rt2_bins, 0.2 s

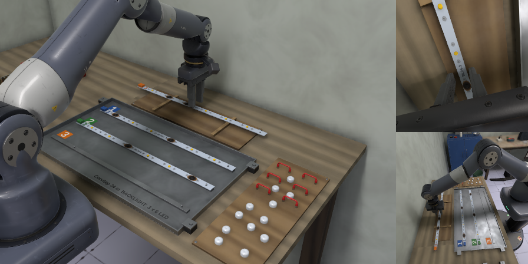R 685 67 33, 1 1 -100, -100 1 -1, 28. Base. Camera -195 -599 640, 67 50 -55, 60 -80 1

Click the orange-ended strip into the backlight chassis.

0 128 128 120 128 128 128 190 128 128 128
